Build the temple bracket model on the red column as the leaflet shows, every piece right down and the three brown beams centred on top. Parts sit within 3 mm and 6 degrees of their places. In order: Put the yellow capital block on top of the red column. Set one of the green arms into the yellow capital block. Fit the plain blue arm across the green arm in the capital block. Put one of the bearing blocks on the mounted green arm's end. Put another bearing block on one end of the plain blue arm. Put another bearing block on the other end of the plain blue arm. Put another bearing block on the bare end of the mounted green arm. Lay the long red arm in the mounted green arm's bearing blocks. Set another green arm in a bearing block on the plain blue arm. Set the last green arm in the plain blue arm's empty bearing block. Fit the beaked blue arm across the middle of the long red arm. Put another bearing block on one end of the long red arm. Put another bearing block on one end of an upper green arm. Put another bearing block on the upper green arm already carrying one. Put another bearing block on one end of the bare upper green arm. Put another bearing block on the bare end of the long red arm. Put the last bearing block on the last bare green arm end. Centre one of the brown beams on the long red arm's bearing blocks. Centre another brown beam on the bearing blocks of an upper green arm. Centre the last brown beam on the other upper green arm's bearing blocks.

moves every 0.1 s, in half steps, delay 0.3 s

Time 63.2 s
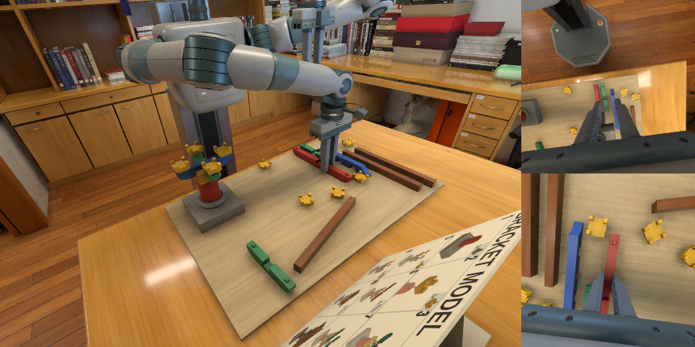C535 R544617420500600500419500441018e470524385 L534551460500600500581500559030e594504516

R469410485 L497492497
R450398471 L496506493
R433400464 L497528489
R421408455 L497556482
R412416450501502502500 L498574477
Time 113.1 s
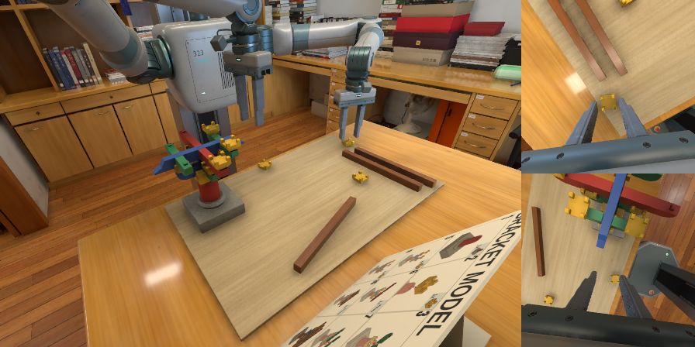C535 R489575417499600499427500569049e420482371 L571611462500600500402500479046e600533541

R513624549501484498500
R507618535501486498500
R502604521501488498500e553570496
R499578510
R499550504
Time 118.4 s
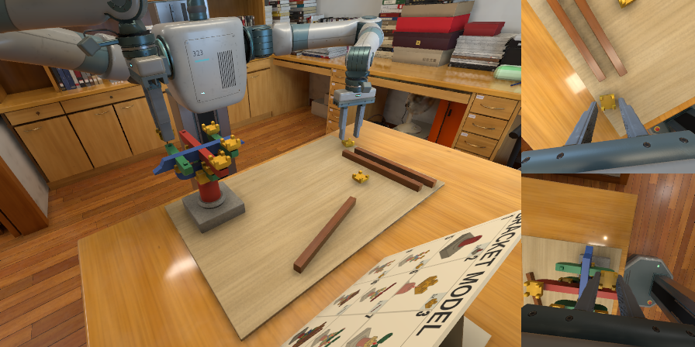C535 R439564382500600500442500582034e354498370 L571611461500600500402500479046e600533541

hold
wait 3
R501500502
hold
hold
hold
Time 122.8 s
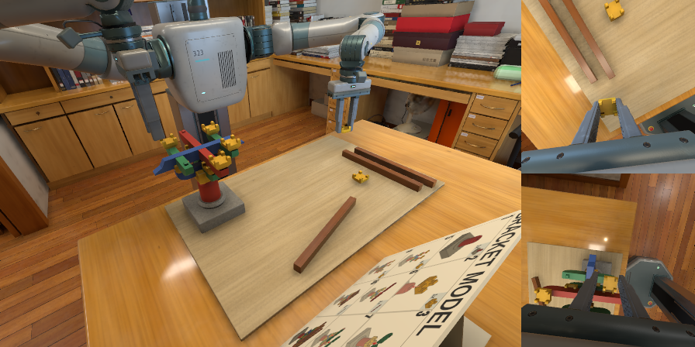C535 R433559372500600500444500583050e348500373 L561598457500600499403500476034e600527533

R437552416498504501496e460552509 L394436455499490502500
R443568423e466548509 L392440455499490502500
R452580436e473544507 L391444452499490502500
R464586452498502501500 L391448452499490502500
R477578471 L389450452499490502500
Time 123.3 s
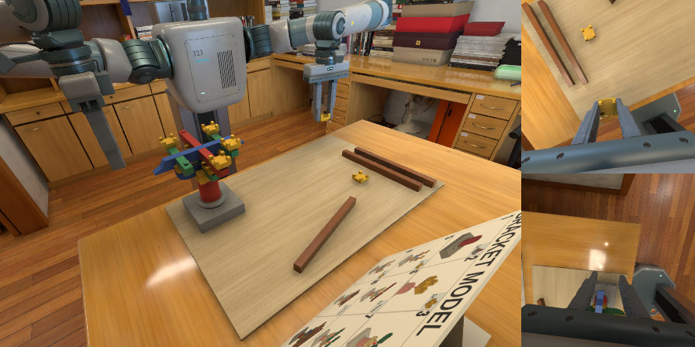C535 R419567353500600501445499584046e337511375 L539583446501600500405501468034e595514509

R489560487498502499500 L389452452499490502500
R497536497498502499500 L387454451499490502500
R499516502 L387456451499490502500
L387460451499490502500
L385462451499490502500
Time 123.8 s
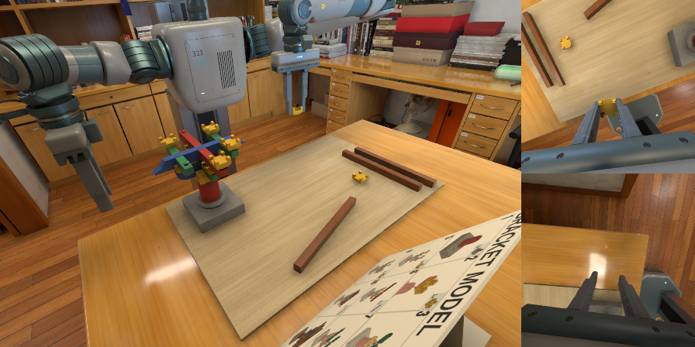C535 R413583345500600500447500585046e334517376 L512571433500600500408500460034e583503484

L385464451500490500500e406456413
L385466451498490499500
L383470450498490499500
L383472450498490501500
L384474448499490502500
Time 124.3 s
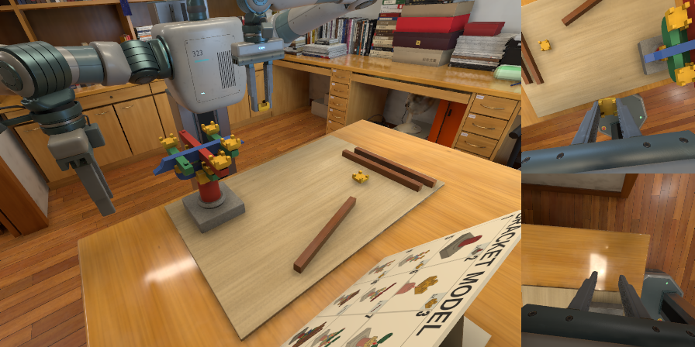C535 R413584345500600500447500585046e334518376 L489564423501600501412501453034e563493463

L384478448499490502500
L381482450498490501500
L381488450498490501500
L387498451498492501500
L398510457498494501500e397508458
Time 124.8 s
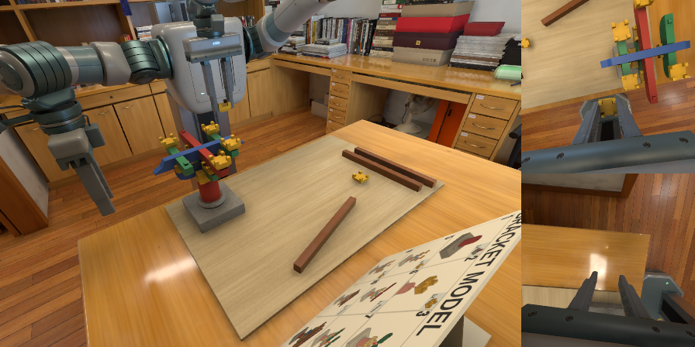C535 R413584345500600500447500585046e334518376 L463559410501600501416501446034e539489448

L422524466498496501500e422514467
L454532481e454516479
L479532492
L494524500
L499514502
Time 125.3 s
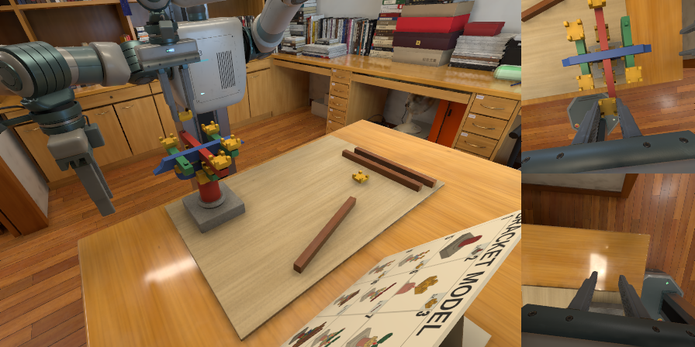C535 R413584345500600500447500585046e334518376 L443562401501600501418501443034e519490439

L501506502
hold
hold
hold
hold
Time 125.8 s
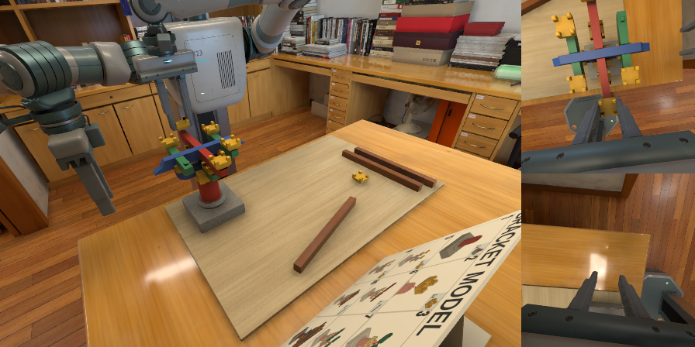C535 R413584345500600500447500585046e334518376 L442565401500600500418500443034e518492438

hold
R501496502 L503498505
hold
hold
R501498504
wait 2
L499500504
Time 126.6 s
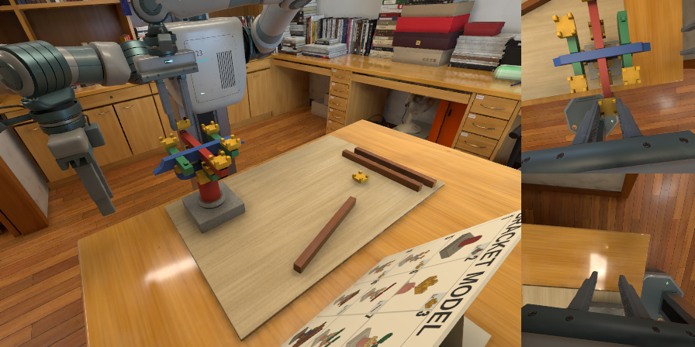C535 R414584346500600500447500585046e334518376 L443565401500600500418500443034e519491438

L499504504
L499508502
L499512502
L501510502
L501508504
R501496502 L501504502
L501504502
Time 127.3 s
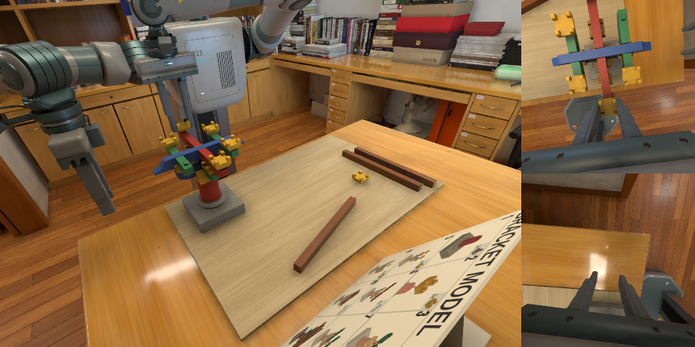C535 R414584346500600500447500585046e334518376 L442568401500600500418500443034e519493438

L499502502500498500500
hold
hold
hold
L501498502500500500510
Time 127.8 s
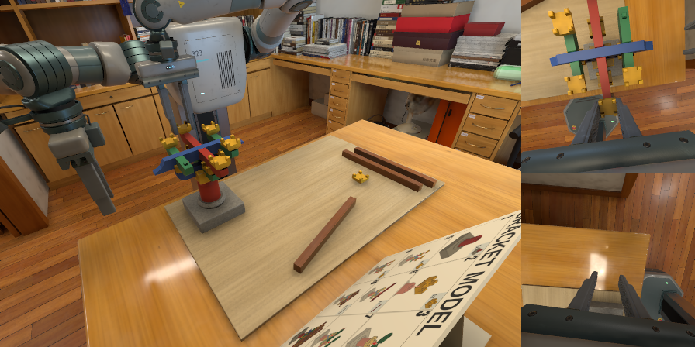C535 R414584346500600500447500585046e334518376 L442569401500600500418500442034e519493438

hold
hold
hold
R499496502 L501496504
R501480502 L501486504
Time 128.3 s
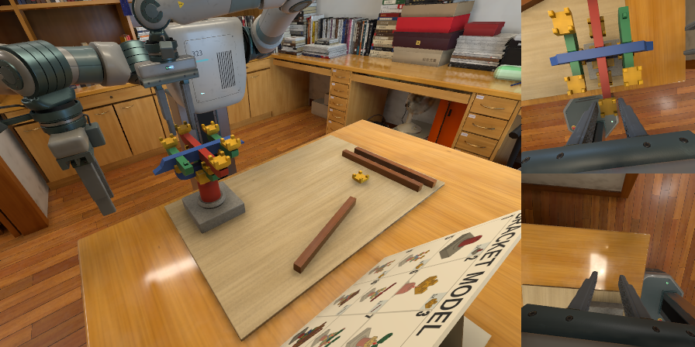C535 R414584346500600500447500585046e334518376 L442569401500600500419500442044e519493438

R507462506 L501474504
R529438515 L505454505
R554424524e545450482 L514438510
R584422534e566436473 L533428522
R600430543e582432469 L551430533
R613446549e593438466 L567438544
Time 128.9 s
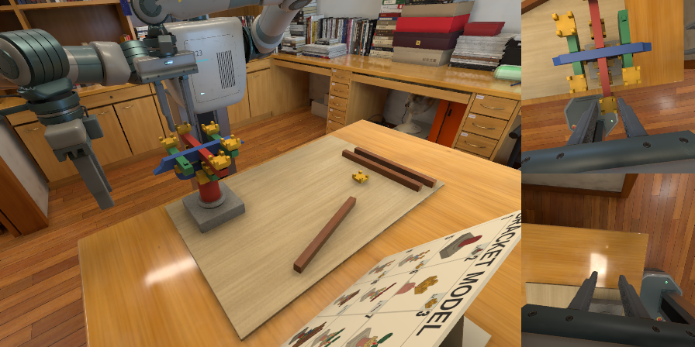C535 R416577347500600500447500585046e338513374 L443563401500600500419500442044e519490439

R619456550e600442468 L576450547
R621466549e606446472 L583460551
R621472549e611450475 L587468554500500500495
R623478551e614454480 L588474556
R625482552e619460484 L588480556500500500496
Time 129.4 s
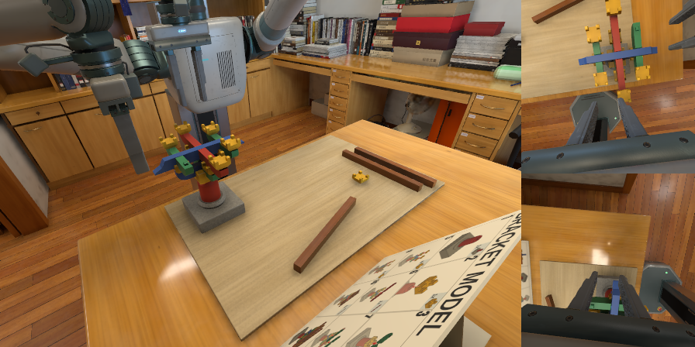C535 R442563357499600500447500585046e358499368 L457549410500600500419500442044e533483448

R625488552e622466489 L588486556
R625490552e623470493 L590490557502500499495
R625494552e625476498 L590492557
R625498552e626480502 L590496555
R625500552e626486509 L589498554
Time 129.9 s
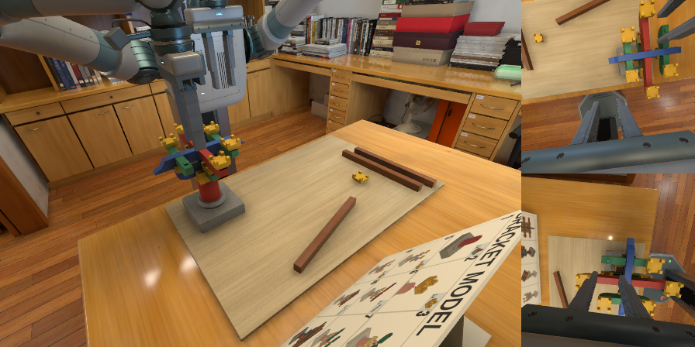C535 R466560367499600500447500585046e385489365 L475546420499600499418499442030e552482461

R625504552e627492513 L590502557
R623508551e628498518 L590506557
R623510551e626502523 L588512556
R623514551e627508528 L578518549
R623518549e626514534 L567522542
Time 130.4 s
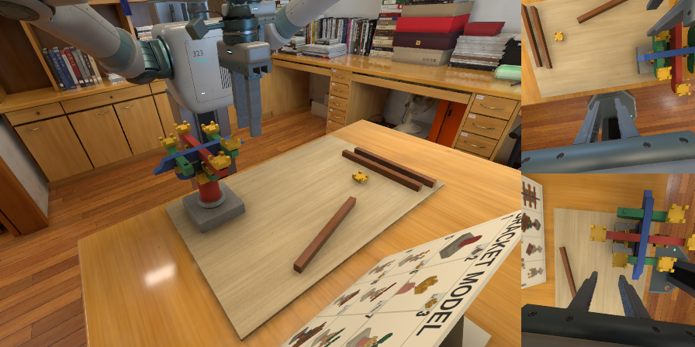C535 R497560379499600500447499585046e413485368 L497546434500600500418500442030e569485476

R621522549 L546522530
R619526548 L528520518
R619532548 L510512509
R617538548
R614544547
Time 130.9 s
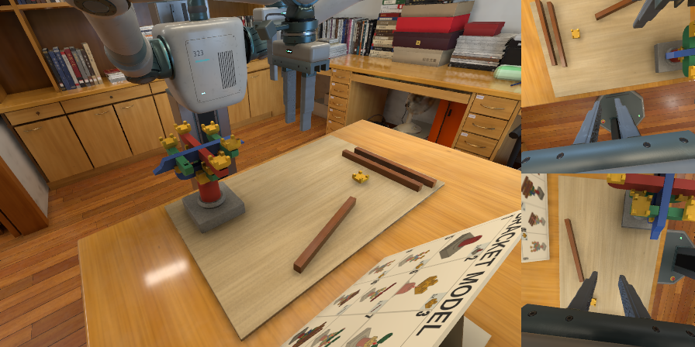C535 R521564389499600500447499585046e441488376 L510550442500600500418500442030e580491488

R610550544
R606560543
R601570539e600566566
R590586536e588574562
R575598530e577578557
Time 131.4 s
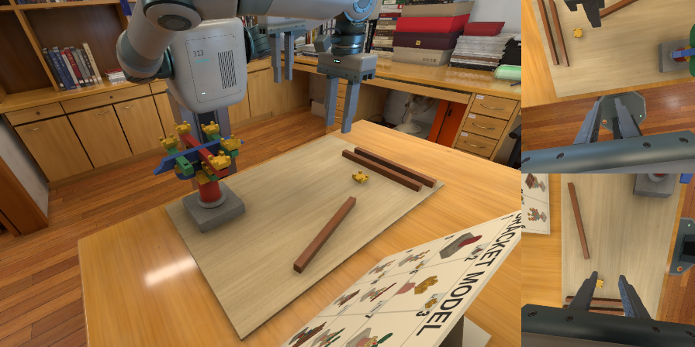C535 R550575400499600501447499585046e466499389 L511551442500600500418500442030e580491489

R551612519
R528618510
R512608503
R502588501
R499556498
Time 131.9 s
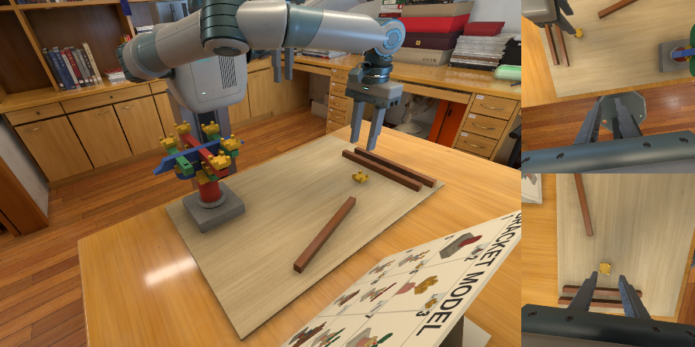C535 R565597407499600500447499585046e482515400 L511551442500600500418500442030e580491489

R496534499
hold
hold
R498498499
hold
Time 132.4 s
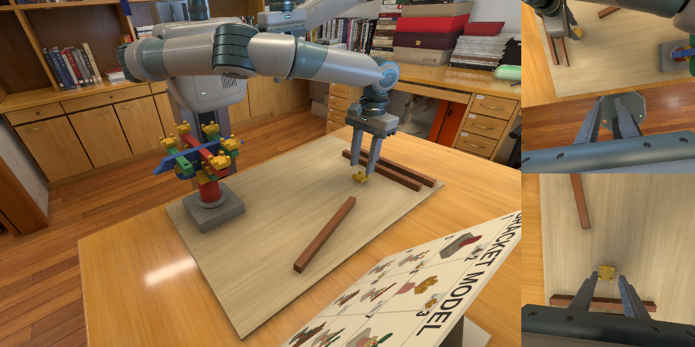C535 R566611407500600500447500585046e483523400 L511551442500600500418500442030e580491489

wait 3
R496498501 L496498499
R494498498 L494500498
R494498498
hold
L496498501
hold
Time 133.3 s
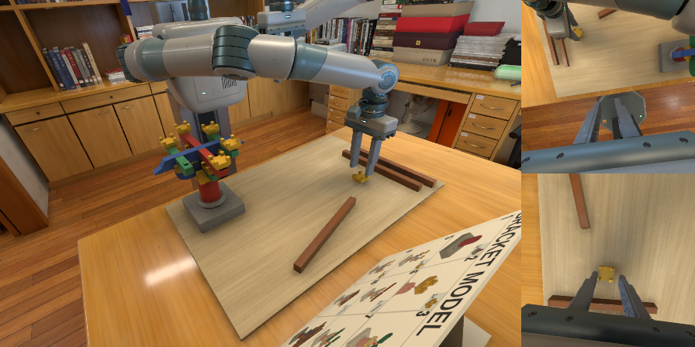C535 R566611407500600500447500585046e483523399 L510551442500600500418500442030e580491488

hold
R499502496
R500508492
R500518494
R497526497
R496530501
R498530499
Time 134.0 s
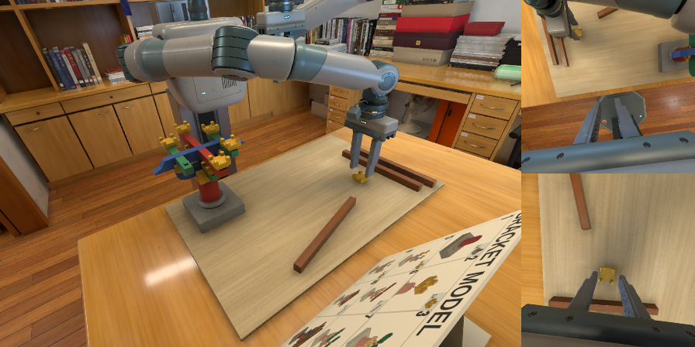C535 R566612405500600500447500585046e483524400 L510551442500600500418500442030e580491488

R498522501
R498514501
hold
hold
hold
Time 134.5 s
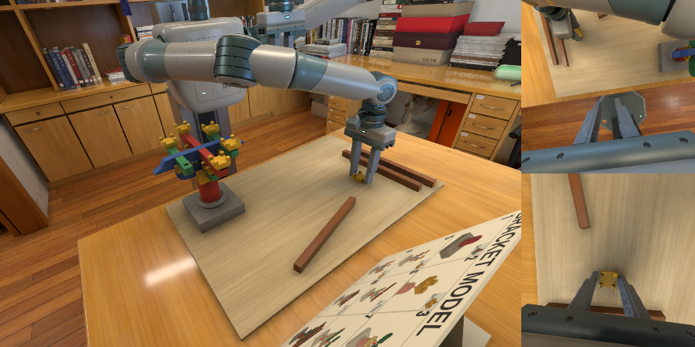C535 R566618405500600500447500585046e484528400 L510551442500600500418500442030e580491488

R496498499500502500482
hold
hold
R498498501
R498488501
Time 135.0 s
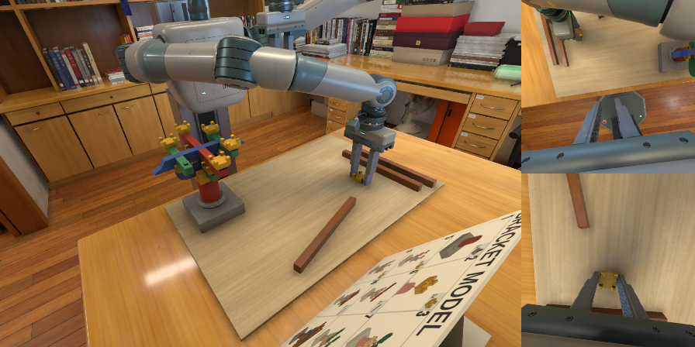C535 R566619405500600500447500585034e484528400 L510551442500600500418500442030e580491488

R498470501500498500493
R488442497500498500504
R474412490
R453394483 L498492499
R434388477 L498484499
R417394470e425416443 L509482496
